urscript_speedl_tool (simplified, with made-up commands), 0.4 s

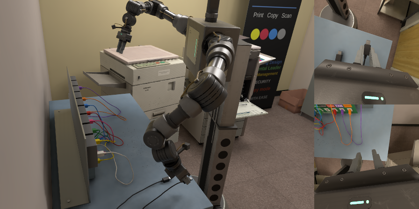R -221 402 1638, -27 94 -20, -59 0 80, 32. L 162 720 811, 50 83 25, 44 0 -90, 17. Base. Camera 789, 3 43 90, 100 -6 0

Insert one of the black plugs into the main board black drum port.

right: speedl(in_tool([0.000, 0.000, 0.000, 0.00, 0.00, 0.00]), a=5)
right: rq_move(181)
left: speedl(in_tool([0.052, -0.121, -0.153, 0.33, -0.23, -0.55]), a=5)
left: rq_move(254)
set_base([0.000, 0.000, 0.000])
